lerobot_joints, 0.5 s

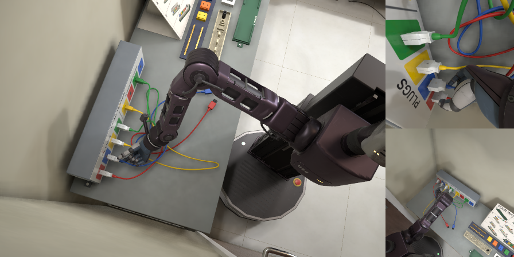R joints -22 118 -34 110 159 28 156, 435 -533 886, 91 -42 -3, 1 8 -100, 21, tips 13 16 104, 12 64 105, 5 36 63, -8 34 58, -18 33 50. Torso joints 590. Base. Camera 474 -285 1915, -26 -11 -96, -59 80 6
{"j1.pos": -21.8, "j2.pos": 118.1, "j3.pos": -33.8, "j4.pos": 109.8, "j5.pos": 158.8, "j6.pos": 27.7, "j7.pos": 155.9, "grip.pos": 27, "thumb_x.pos": 13.2, "thumb_y.pos": 16.1, "thumb_z.pos": 104.4, "index_x.pos": 12.2, "index_y.pos": 63.8, "index_z.pos": 104.9, "middle_x.pos": 5.3, "middle_y.pos": 36.5, "middle_z.pos": 62.6, "ring_x.pos": -8.2, "ring_y.pos": 34.3, "ring_z.pos": 58.2, "little_x.pos": -17.7, "little_y.pos": 32.9, "little_z.pos": 50.1, "t1.pos": 590.0, "forward.pos": 0.0, "left.pos": 0.0, "turn_left.pos": 0.0}

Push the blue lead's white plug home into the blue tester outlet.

{"j1.pos": -18.7, "j2.pos": 116.1, "j3.pos": -34.9, "j4.pos": 103.3, "j5.pos": 156.2, "j6.pos": 20.8, "j7.pos": 156.6, "grip.pos": 14, "thumb_x.pos": 13.1, "thumb_y.pos": 16.2, "thumb_z.pos": 104.4, "index_x.pos": 13.4, "index_y.pos": 59.9, "index_z.pos": 105.4, "middle_x.pos": 5.3, "middle_y.pos": 36.5, "middle_z.pos": 62.7, "ring_x.pos": -8.2, "ring_y.pos": 34.3, "ring_z.pos": 56.2, "little_x.pos": -17.3, "little_y.pos": 33.0, "little_z.pos": 49.9, "t1.pos": 590.0, "forward.pos": -0.1, "left.pos": 0.3, "turn_left.pos": 0.1}
